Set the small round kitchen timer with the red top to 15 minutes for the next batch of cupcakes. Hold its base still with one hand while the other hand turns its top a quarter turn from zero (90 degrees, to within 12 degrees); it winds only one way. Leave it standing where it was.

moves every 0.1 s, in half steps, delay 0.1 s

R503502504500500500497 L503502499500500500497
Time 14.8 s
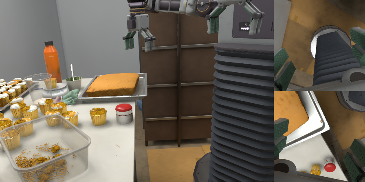C518 R498543511501600500570500429112e520493609 L568522432500600500430500571112e651484378

R502502501500504500500e498498499 L499504502
R502502496499512502500e498482495 L494508504499502502500
R502502492499516502500 L491510505500504504500
R501502489499518502500 L492510503500504504500
R499504488499518502500 L492510503500504504500
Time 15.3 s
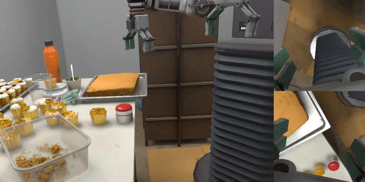C518 R498543510500600500563500423111e519490608 L566524433499600500431499572109e650484378

R499504488497518501500 L489508504500504504500
R498504481497526501494 L482514505500506504494
R493506468497546501500 L469524510499510506500
R491510458496560503500 L459532512498514510500
R490510451496568503495 L454536514499514513495
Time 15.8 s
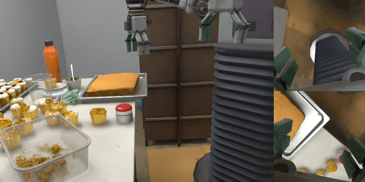C518 R496545503499600499536500407103e519476603 L560528435494600500436496577103e647486379

R487510448495574502500 L450538517498516514500
R486512445494578504494 L448538518498516514494
R485514447492580503500 L446538517498516514500
R485512447492578503500 L446540517495518515500
R484512444492578503494 L446542517495518515494
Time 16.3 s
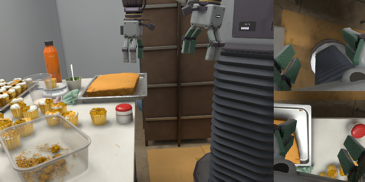C518 R491548489495600498465496406092e516459585 L545538439482598500450491586092e638491382

R484514444490580502500 L446542517495516515500
R485516447490580502495 L447540515495516515495
R485516447488580501500 L446540517495516515500
R484516444488582501500 L446542517495516515500
R483518446488582501500 L444544516493518515500
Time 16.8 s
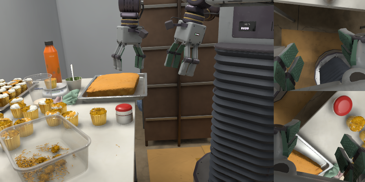C518 R486552473491600496410490458081e515451565 L529550444470595499465490593081e630497386

R483520446487582500500 L445544514492518516500
R482520448487582500500 L447544515492516516500
R483522450487576500500e496512443 L449542514493514515500
R486522454487572500500e481530460 L455542512494514513500
R485524460487570500500e475540468 L455540512492514512500
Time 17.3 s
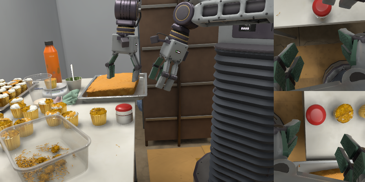C518 R481558458487599493406490533081e516449546 L513562448458591499482493598081e622503391

R485528462487570500500e476542471 L456540510491514514500
R486534463487568499500e476546471 L458544509491514514500
R488532468487564499500e478542476 L462540506494512513500
R491532481487556499500e483534483 L468536503495510511500
R495526491489538499500e490524489 L479526501496508509500
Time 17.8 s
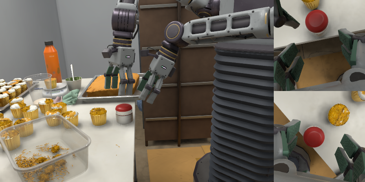C518 R477567448483598492445497583081e510459538 L501573450448585499494498600081e616509397

R501512498496518500500e494514493
R503500499 L503502499499500502500
L504500500
hold
hold
hold
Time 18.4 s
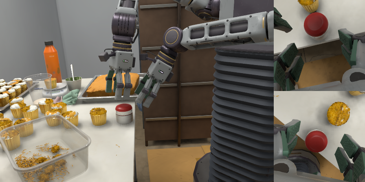C518 R476569448482598491456500590081e509462538 L499575451446584498497500600081e615511398

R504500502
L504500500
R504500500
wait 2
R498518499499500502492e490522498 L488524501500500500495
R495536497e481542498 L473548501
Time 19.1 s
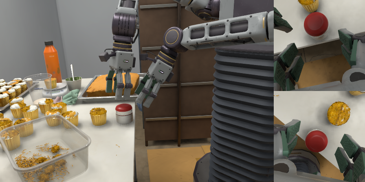C518 R476570448482598491456500590081e509462538 L499576450445584498497500600081e615511398

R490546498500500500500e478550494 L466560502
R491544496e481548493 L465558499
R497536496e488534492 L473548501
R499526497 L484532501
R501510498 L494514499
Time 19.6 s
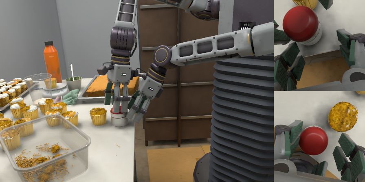C518 R474581447482598491456500590073e504473537 L490590451446584499497500600076e609518406

hold
hold
hold
R502472496499504502505 L504482497500504500504
R500438491498510504500 L504458491500508500500
R490412484497514505500 L499436479500512500500
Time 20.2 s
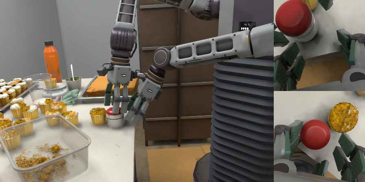C518 R473579446482598491457500590075e504472537 L489590450446584499498500600079e609519407

R478408481499514506500 L489428473500516500500
R469424481499512506500e509484491 L481440469500514500500
R468448487498510504500 L481456474500510500500
R480474495499506502500 L489478486
hold
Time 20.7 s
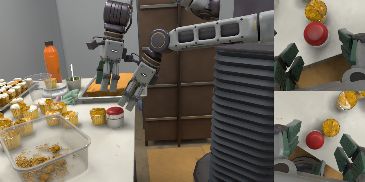C518 R467558442476597492468500595078e507465537 L486574443446584505510500599080e610512403

hold
hold
hold
R502512501e499516493 L503510499e499510502
R504528502e499532493 L503526499e499528502
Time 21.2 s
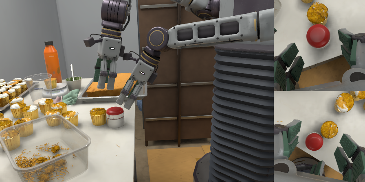C518 R466557442475597492469500595078e507465537 L485573443446584506510500599080e610511404

R504542502e499544493 L504544500e499542502
R503546499e499548493 L503548499e498546504
R503548499e499548493 L503548499e498546504
R503542499e499544493 L504542502e498544504
R502528501e500538496 L504528502e499536502
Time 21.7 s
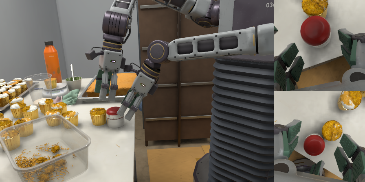C518 R466568442476597492469500595078e507475536 L485584443446584506510500599080e610522404

R504510502e501524498 L502510501
L503502499
R503498499
hold
hold
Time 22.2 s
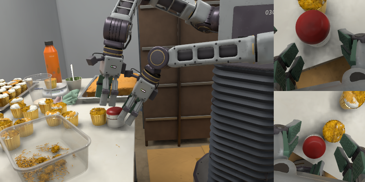C518 R466572442475597492469500595078e507480537 L485588443446584506510500599080e610526403

R502506501 L496512500500502500496
R503510499 L490518502500502500492
R503510499 L493516501
R503508499 L497510501
hold
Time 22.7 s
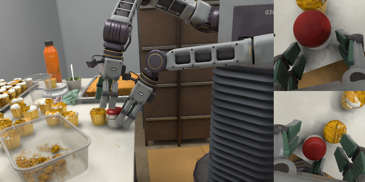C518 R466574442476597492469500595078e507480536 L483590443446584506511500599072e608528405

hold
hold
L503500499500498500478
hold
hold
hold
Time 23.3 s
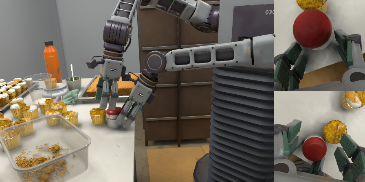C518 R466574441475597492469500595078e507480536 L483591443446584506510500599061e608528406

hold
hold
R505502503 L506500501
R512506503 L512500503
R515510505 L515502505
R517514506 L519502507
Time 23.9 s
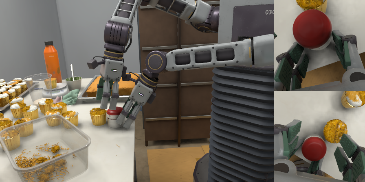C518 R467575442476597492469500595078e507480536 L484591443446584506510500599059e609528405

R515518505500500500494 L517500506
R512524503 L514500504
R508524502
R506518501
R504510500
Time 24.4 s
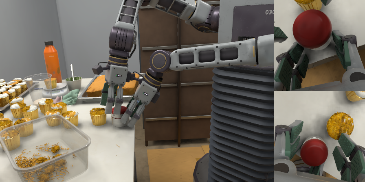C518 R470580443476597492469500595072e507481536 L487591444446584506510500599059e610528403

hold
hold
hold
R502500501500500500475
hold
hold
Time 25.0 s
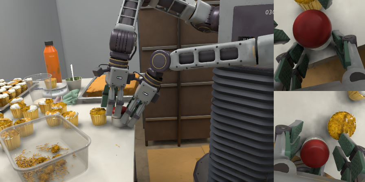C518 R470581443476597492469500595070e507481535 L487591444446584506510500599059e610528403

hold
hold
hold
R503502504500512500500
R505502509500530500500e497510492
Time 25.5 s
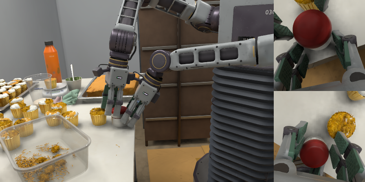C518 R470581443476597492470500595057e507481535 L487591444446584506510500599059e610528403

R505502513500548500500e495516491
R504502515500560500500e494518489
R506502516500566500500e493522486
R508502517500566500500e495522487
R508502515500562500500e495522487 L502502501
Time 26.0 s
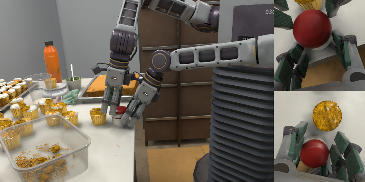C518 R470581447474597505520500598057e506484534 L487591444447584506511500599059e610527403

R507502512500554500500e495520487
R507502510500536500510e498512490
R505502504500516500508
hold
hold
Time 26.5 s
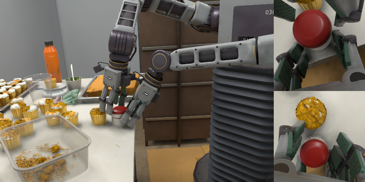C518 R471581449478597513551500586065e505487533 L487591444446584506510500599059e610528403

R500500496500484500500
R496500489500458500500
R497498483500436500500
R500500480500424500500e493510521
R502500481499422502500e489516524
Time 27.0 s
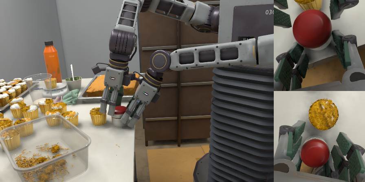C518 R470581446475597505517500599065e505487534 L487591444446584506510500599059e610528403

R503500484499430502500e491514520
R505500485500444500482
R504500491500470500500
hold
R503500499
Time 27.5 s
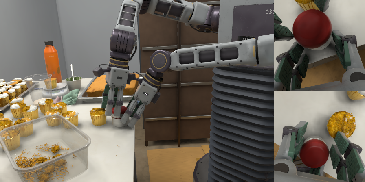C518 R470581443475597492469499595057e503490540 L487591444446584505510500599059e610527403

R502500501498506499500
R502500505498524499500
R504500511498544499500
R504500515500558500500e505498480
R505500518498564499500
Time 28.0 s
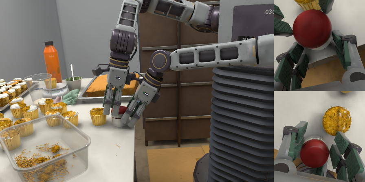C518 R470581445474597498491500600057e503488538 L487591444446584505510500599059e611527403

R508500517498568499500
R508500517498566499500 L502502501502500501500
R507502512500556500500
R507502510500542500500e501508483
R504500506498522499500 L502500501500500500500
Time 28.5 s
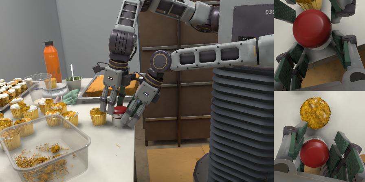C518 R471581449477597512545499589057e505487533 L487591444446584506511500599059e611528403

hold
R502500501499502502500
hold
hold
R503500499500502500514 L503500499500500500512
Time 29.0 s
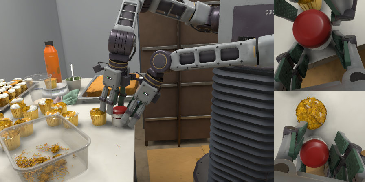C518 R471581449478597513551500586057e505488533 L487591444446584506511500599059e611528403

hold
hold
hold
R502494501499500502505 L506494501500500500505
R501468503 L521474499
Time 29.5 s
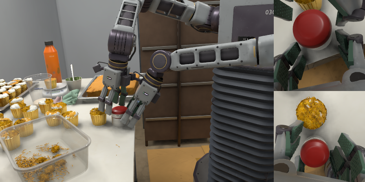C518 R471581449478597513551500586073e505488532 L487591444446584506511500599074e611528403

R499440506500500500510 L535450496500500500510
R494418513 L549426494
R487410523500500500528e504476530 L557418496500500500528
R479420535 L551426495
R479444536 L539446496
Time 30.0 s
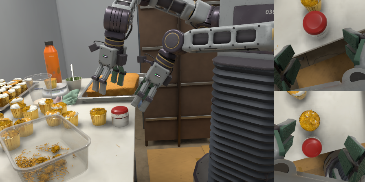C518 R468561453478597513551501586101e506481539 L498574443445584506511500599101e618519394

R488472521 L521474499
L507492499
hold
hold
hold
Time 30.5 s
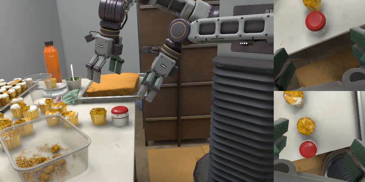C518 R465556456478597513551500586112e507479544 L502568442446584506511500599112e622516391

hold
hold
hold
hold
hold
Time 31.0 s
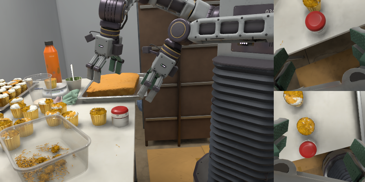C518 R465556456478597513551500586112e507479544 L502568443446584506511500599112e622516391

hold
hold
hold
hold
hold
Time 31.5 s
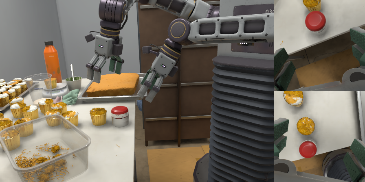C518 R465556456478597513551500586112e507479544 L502568443446584506511500599112e622516391

done
